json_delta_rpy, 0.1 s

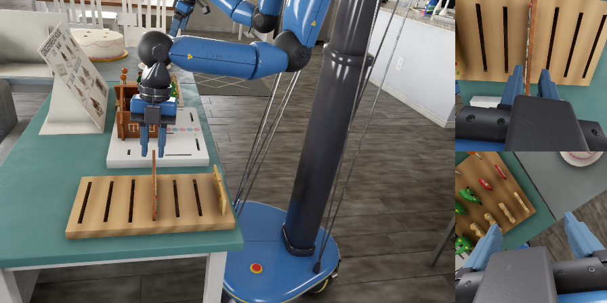R 414 -449 253, 28 -20 -94, -32 -94 10, 94. L 445 345 142, 3 12 -99, 100 -1 3, 26. Base. Camera 378 1033 549, -13 -86 -50, -99 10 9

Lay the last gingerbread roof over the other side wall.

{"left": {"position": {"x": -1.2, "y": 4.4, "z": -1.6}, "rotation": {"roll": 0.9, "pitch": 0.4, "yaw": 1.7}}}
